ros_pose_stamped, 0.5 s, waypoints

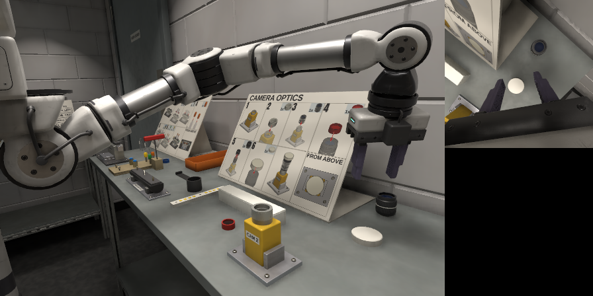R 752 -316 120, 16 21 -96, 79 -61 0, 54. Base. Camera 249 -555 289, 55 81 -22, 82 -57 -6
pose: {position: {x: 0.7516, y: -0.3165, z: 0.1204}, orientation: {x: -0.889, y: -0.438, z: -0.121, w: 0.059}}
gripper: {position: 0.0541}
base: {forward: 0.0000, left: 0.0000, turn_left: 0.000}

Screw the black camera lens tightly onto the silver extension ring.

pose: {position: {x: 0.8222, y: -0.3258, z: 0.0811}, orientation: {x: -0.809, y: -0.568, z: -0.128, w: 0.085}}
base: {forward: -0.0001, left: 0.0001, turn_left: 0.000}
